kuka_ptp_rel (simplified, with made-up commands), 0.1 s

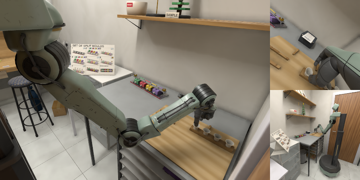R joints 39 34 94 24 -94 -30, 642 -327 86, 5 0 -100, 100 -1 5, 24, tips 19 26 148, 19 86 150, 8 52 89, -13 48 80. Torso joints 594. Base. Camera -47 -487 594, 65 59 -48, 69 -72 3

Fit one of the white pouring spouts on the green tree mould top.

PTP_REL {A1 -0.15, A2 -0.17, A3 0.43, A4 -0.08, A5 -0.18, A6 0.21}
GRIP(24.3)
